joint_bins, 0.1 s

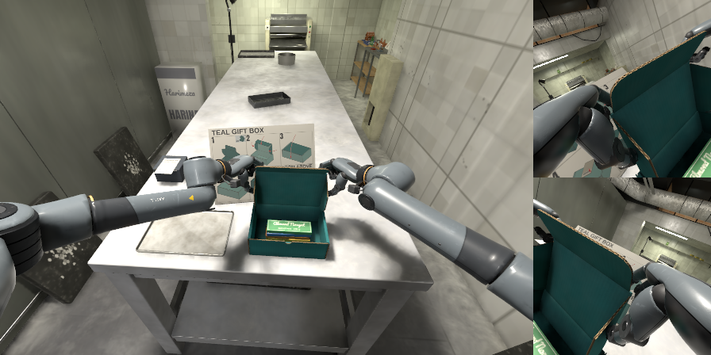R joints 41 52 -46 91 55 -27 28, 726 -156 209, 28 38 -88, 87 29 41, 35, tips 16 11 124, 27 81 125, 6 44 74, -13 40 66. L joints 65 52 -82 84 30 -11 73, 732 64 205, 25 -40 -88, -86 34 -39, 35, tips 16 -11 123, 27 -81 125, 6 -44 75, -13 -40 67. Torso joints 855. Base. Head 3 38. Camera 138 3 682, 79 4 -62, 5 -100 0

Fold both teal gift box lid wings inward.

114 125 135 133 110 139 132 89 128 128 128 128 128 128 128 128 128 128 128 128 104 123 152 130 103 130 128 91 128 128 128 128 128 128 128 128 128 128 128 128 128 128 128 128 128 128
